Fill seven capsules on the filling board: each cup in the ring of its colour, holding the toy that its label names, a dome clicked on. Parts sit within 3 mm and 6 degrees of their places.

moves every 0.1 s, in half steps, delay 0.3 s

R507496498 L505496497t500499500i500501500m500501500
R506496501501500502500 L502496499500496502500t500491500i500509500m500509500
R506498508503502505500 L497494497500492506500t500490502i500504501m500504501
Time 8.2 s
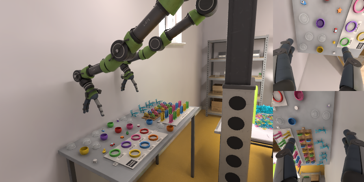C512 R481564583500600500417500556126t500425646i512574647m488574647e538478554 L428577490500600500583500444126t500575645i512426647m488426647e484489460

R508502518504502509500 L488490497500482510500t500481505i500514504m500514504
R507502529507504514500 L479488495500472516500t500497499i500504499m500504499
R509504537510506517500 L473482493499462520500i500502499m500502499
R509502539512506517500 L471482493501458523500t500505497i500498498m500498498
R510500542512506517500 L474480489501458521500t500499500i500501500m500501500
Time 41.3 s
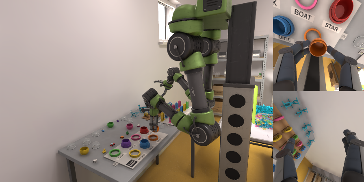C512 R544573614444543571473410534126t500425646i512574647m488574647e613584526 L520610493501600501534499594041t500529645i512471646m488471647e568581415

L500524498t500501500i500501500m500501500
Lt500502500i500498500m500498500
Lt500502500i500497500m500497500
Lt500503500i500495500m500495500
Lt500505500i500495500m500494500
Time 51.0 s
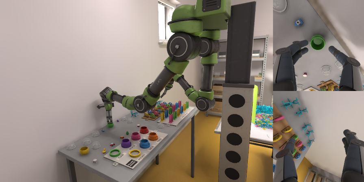C512 R544573614445543571473410534126t500425646i512574647m488574647e614584525 L440614549500600500487500599055t500537645i512465646m488464646e507562474

L501540494
L503536495t500496500i500504500m500504500
L503524497m500505500
L502514499t500495500i500505500
Lt500496500i500504500m500505500
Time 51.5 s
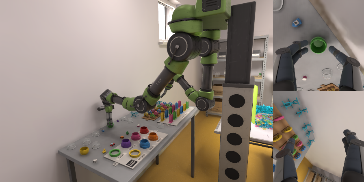C512 R544573614445544571473410534126t500425646i512574647m488574647e614584525 L440619549500600500487500599055t500537645i512465646m488464646e507562474

Lt500496500i500504500m500505500
Lt500496500i500504500m500505500
Lt500499500i500500501m500501500
Lt500496499i500502499m500503499
Lt500492499i500505499m500505499
Lt500490498i500507498m500507498
hold
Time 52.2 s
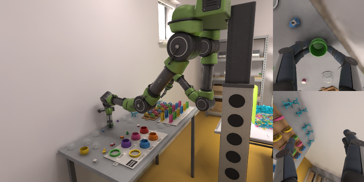C512 R544573614445543571473410534126t500425646i512574647m488574647e614584525 L440622549500600500487500599044t500531645i512470647m488470647e507562473

L500496498t500491498i500508499m500509499
Lm500509499
hold
hold
L501482496
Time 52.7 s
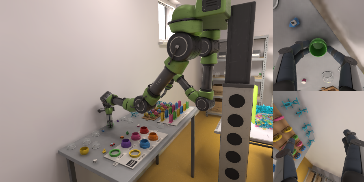C512 R544573614445543571473410534126t500425646i512574647m488574647e614584525 L440622549500600500487500599041t500529645i512471646m488471646e507562473

L501462494
L506438477
L511424455
L517432424
L524452397500498500500
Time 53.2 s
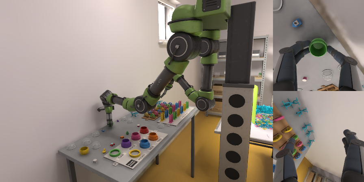C512 R544573614445544571473410534126t500425646i512574647m488574647e614584525 L440618548500600500487500599041t500529645i512471647m488472647e507563473

L526474379
L528488371498498500500
L528496371498498500500
L528500369
L528500369
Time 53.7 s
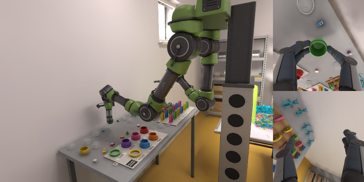C512 R544573614444543571473410534126t500425646i512574647m488574647e614584525 L444607530500600501486499599041t500529645i512471647m488472647e513570463

L528500369499498498500
L528500371
L530500371498498500500
L530500371
L530500371500498500500
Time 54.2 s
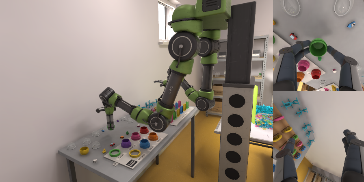C512 R544573614444543571473410534126t500425646i512574647m488574647e614584526 L450607502500600500484500599041t500529645i512471647m488472647e524579448

L528500371
L528502371
L527510375498498500500
L527522383
L520540410
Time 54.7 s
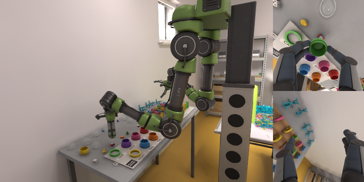C512 R544573614444543571473410534126t500425646i512574647m488574647e613584526 L456607474500600501483499599041t500529645i512471647m488472647e536583438

L515554440
L507556471
L503548488t500493499i500506499m500506499
L503532497t500498500i500502500m500502500
L502516499t500501500i500499500m500499500
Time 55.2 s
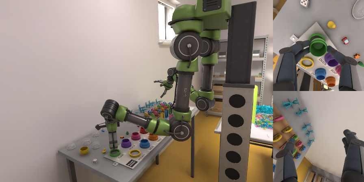C512 R544573614445543571473410534126t500425646i512574647m488574647e613584526 L460614454500600500482500598041t500529645i512471647m488472647e545584434

Lt500502500i500498500m500498500
Lt500503500i500496500m500496500
L500502500t500504500i500495500m500495500
Lt500506500i500495500m500492500
Lt500504500i500496500m500495500
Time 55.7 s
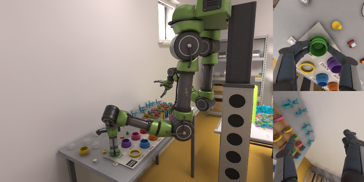C512 R544573614445543571473410534126t500425646i512574647m488574647e613584526 L460619453500600500482500598045t500532645i512470647m488470647e547584433

Lm500497500
L502490499
L500476500
L489458501
L468444504
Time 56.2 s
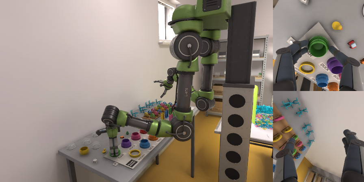C512 R544573614445543571473410534126t500425646i512574647m488574647e613584526 L460620454500600500482500598056t500537645i512465647m488464647e547584433

L440444510500502500500
L412456515
L392472519500504500500
L384486521
L382494520500504500500
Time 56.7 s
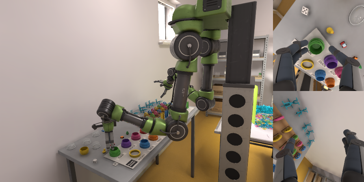C512 R544573614445543571473410534126t500425646i512574647m488574647e613584526 L453611455500600500483500599056t500537645i512464647m488464647e540583434

L384498521
L390502518501504502500
L403510517
L427518513
L454524509
